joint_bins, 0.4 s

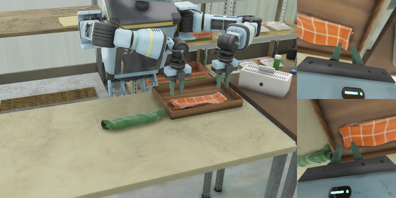R joints 135 1 -104 90 104 -76 84, 449 68 81, -1 0 -100, -4 100 0, 30. L joints 121 63 -89 119 91 -91 58, 449 296 83, 1 0 -100, -2 100 0, 30. Torso joints 351. Base. Camera 1639 -414 757, -84 25 -49, 28 96 0

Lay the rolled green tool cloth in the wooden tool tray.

127 133 128 132 126 128 120 163 128 123 129 127 128 128 124 163 128 128 128 128
